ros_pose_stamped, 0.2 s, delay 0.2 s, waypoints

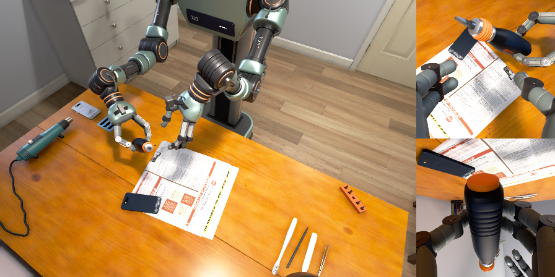R 698 80 139, 30 79 -53, -93 36 1, 29, tips 0 -24 145, 12 22 146, -12 21 146. L 673 195 235, 44 -36 -82, -55 -83 7, 67, tips 0 43 145, 12 -42 147, -12 -41 147. Camera 1020 520 799, -54 -31 -78, -52 85 2
right_pose: {position: {x: 0.6983, y: 0.0800, z: 0.1385}, orientation: {x: -0.493, y: 0.724, z: 0.277, w: 0.395}}
right_gripper: {position: 0.0289}
right_thumb: {thumb_x: 0.0000, thumb_y: -0.0245, thumb_z: 0.1450}
right_index: {index_x: 0.0115, index_y: 0.0217, index_z: 0.1462}
right_middle: {middle_x: -0.0115, middle_y: 0.0214, middle_z: 0.1461}
left_pose: {position: {x: 0.6728, y: 0.1946, z: 0.2352}, orientation: {x: 0.917, y: -0.264, z: 0.274, w: 0.118}}
left_gripper: {position: 0.0671}
left_thumb: {thumb_x: 0.0000, thumb_y: 0.0426, thumb_z: 0.1453}
left_index: {index_x: 0.0115, index_y: -0.0419, index_z: 0.1468}
left_middle: {middle_x: -0.0115, middle_y: -0.0413, middle_z: 0.1465}

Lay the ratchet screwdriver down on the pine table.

right_pose: {position: {x: 0.6856, y: 0.0430, z: 0.1385}, orientation: {x: -0.320, y: 0.820, z: 0.338, w: 0.332}}
right_gripper: {position: 0.0140}
right_thumb: {thumb_x: 0.0000, thumb_y: 0.0037, thumb_z: 0.1336}
right_index: {index_x: 0.0115, index_y: 0.0007, index_z: 0.1391}
right_middle: {middle_x: -0.0115, middle_y: -0.0034, middle_z: 0.1351}
left_pose: {position: {x: 0.6782, y: 0.1277, z: 0.2152}, orientation: {x: 0.948, y: -0.137, z: 0.230, w: 0.174}}
left_gripper: {position: 0.0668}
left_thumb: {thumb_x: 0.0000, thumb_y: 0.0429, thumb_z: 0.1453}
left_index: {index_x: 0.0115, index_y: -0.0423, index_z: 0.1464}
left_middle: {middle_x: -0.0115, middle_y: -0.0416, middle_z: 0.1465}
